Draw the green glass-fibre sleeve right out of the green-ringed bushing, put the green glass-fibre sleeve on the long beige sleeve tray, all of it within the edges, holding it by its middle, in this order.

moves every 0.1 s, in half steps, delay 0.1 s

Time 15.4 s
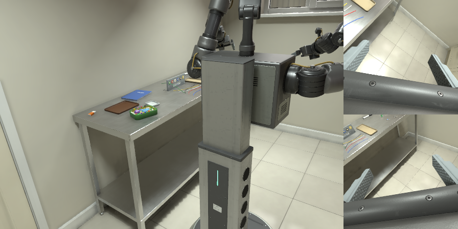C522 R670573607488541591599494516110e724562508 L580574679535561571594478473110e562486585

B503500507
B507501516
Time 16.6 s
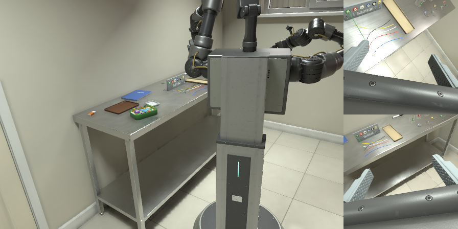C522 R646573662456540580586494551110e733562583 L537574695507561579597478509110e555486601

R496500501 L496502501 B542503578
L496502501 B542503579
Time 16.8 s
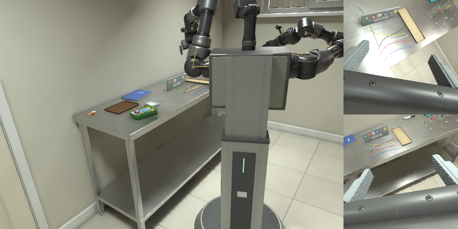C522 R634573677446540574579494561110e730562610 L522573697497561579595478521110e551486606

B542503578
B543503579
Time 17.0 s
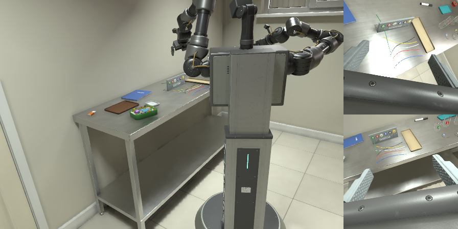C522 R620573692438540567571494570110e724562636 L506574698487561578592478532110e546486610

B541503577
B540503576
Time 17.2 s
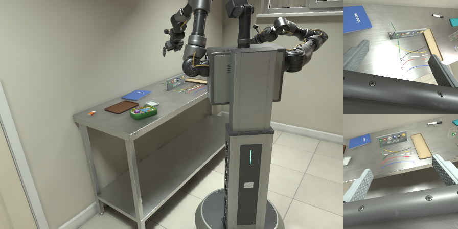C522 R605573704430540559562494578110e715562662 L491574696478561576587478543110e541486614

B537503570
B535502565
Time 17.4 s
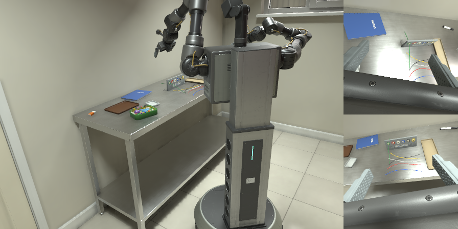C522 R589573714423541550552494585110e702562685 L476574693469561573582478553110e536486617

B533502560
L502498499 B529502553
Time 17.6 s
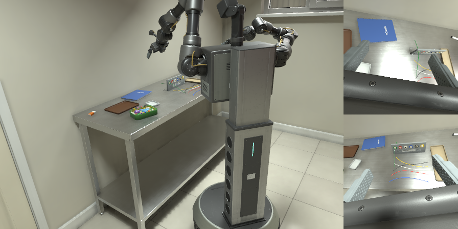C522 R574573721419541542544494590110e690562705 L464574689462561569576478561110e531486620

R503498498 B526501548
B521501539
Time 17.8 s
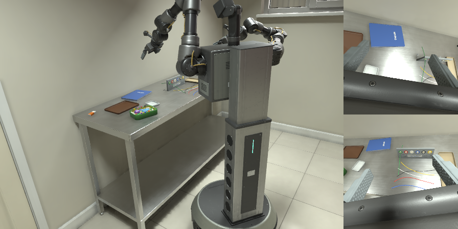C522 R562573725416540535536494593110e677562719 L455574684456561566570478567110e527486621

R503498498 B517501532
L505498496 B513501526
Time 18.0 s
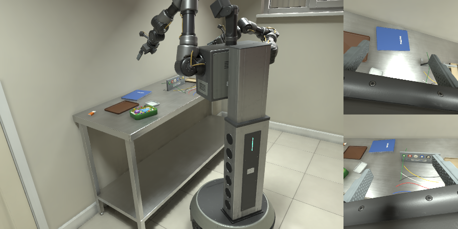C522 R553573728414541531531494595110e668562729 L449574681453561563567478571110e524486622

B508501516
R504500499 L504498502 B504501508
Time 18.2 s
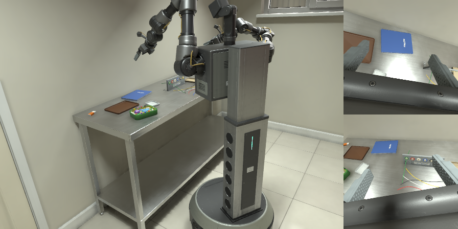C522 R548573729413541528528494596110e662562736 L445574679451561562564478573110e522486623

hold
hold
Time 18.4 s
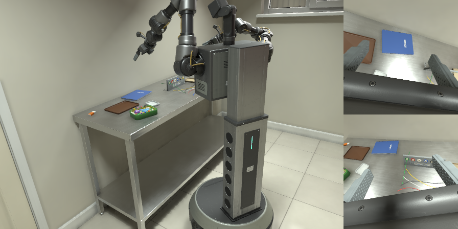C522 R548573730413541527527494596110e660562737 L445574679451561562564478574110e522487623

hold
hold
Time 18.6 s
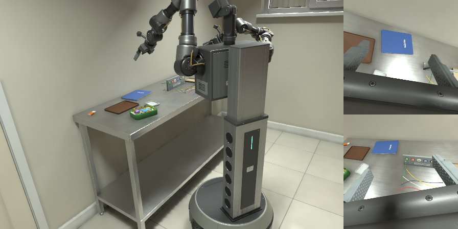C522 R548573730413540527527494596110e661562737 L445573679450561562564478574110e522487624

hold
hold
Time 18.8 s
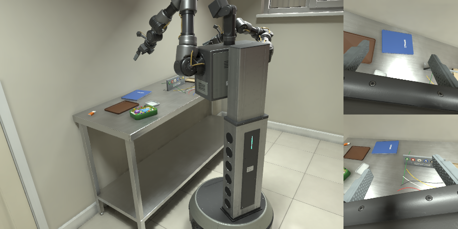C522 R548573730413540527527494596110e660562737 L445574679450561562564478574110e522487623

hold
hold
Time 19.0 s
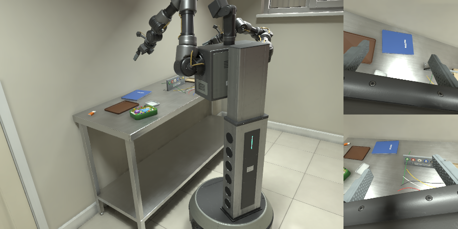C522 R547573730413540527527494596110e660562737 L445574679450561562564478574110e522487623

R493508500500502500497 B500500500
R484520505499504498490
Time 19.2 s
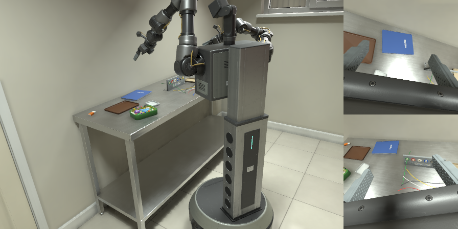C522 R548573730413540527527494596110e660562738 L445574679450561562564478574110e522487623

R469542508498506497500
R455560513496510498490
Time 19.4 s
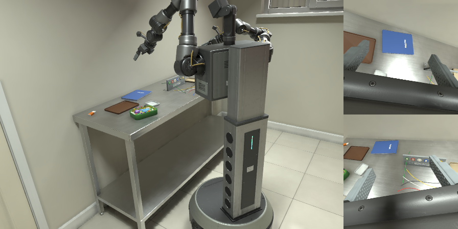C522 R545575730413541528529494596100e658562738 L445574679450561562564478574110e522487623

R442574515496512498500
R436582517496514498490
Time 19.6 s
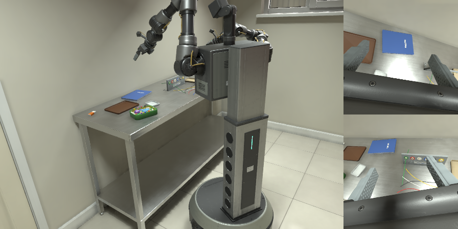C522 R541582731415542531532495595090e653565740 L445574679450561561564478574110e522487623

R436584517498514497500
R435586515498516497490
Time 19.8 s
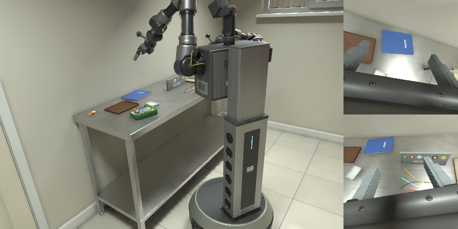C522 R534590733417543534536496593080e645570742 L445574679450561561564478574110e522487623

R435586515495516496500
R435586515495516496491
